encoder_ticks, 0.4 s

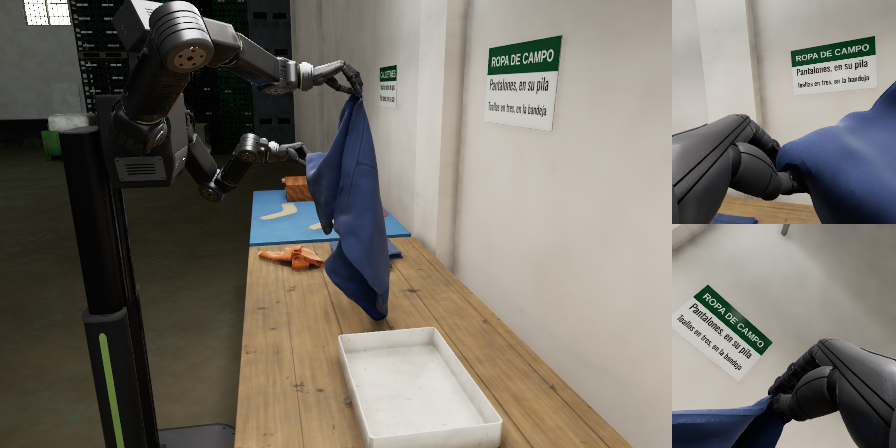R joints 144 46 -132 123 23 -59 108, 589 -170 1464, 78 2 -62, 62 1 78, 0, tips 10 33 105, 19 41 105, 4 44 106, -11 38 103, -23 40 92. L joints 16 33 -33 140 -15 -73 86, 502 123 1241, 68 -40 -61, -73 -48 -50, 0, tips 13 -30 105, 18 -42 105, 4 -42 106, -10 -39 102, -23 -40 91. Torso joints 928. Base. Camera 363 -1360 1470, 14 95 -28, 99 -15 -1
3692,2573,546,3445,2310,1382,3271,0,10,33,105,19,41,105,4,44,106,-11,38,103,-23,40,92,2234,2423,1674,3638,1875,1223,3024,0,13,-30,105,18,-42,105,4,-42,106,-10,-39,102,-23,-40,91,928,0,0,2048

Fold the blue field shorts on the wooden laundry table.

3643,2667,571,3453,2240,1462,3226,0,17,67,86,15,22,95,4,32,100,-11,38,102,-23,40,92,2328,2518,1712,3634,2007,1250,2930,0,17,-65,86,15,-21,95,4,-32,100,-10,-38,102,-23,-40,91,927,0,0,2048
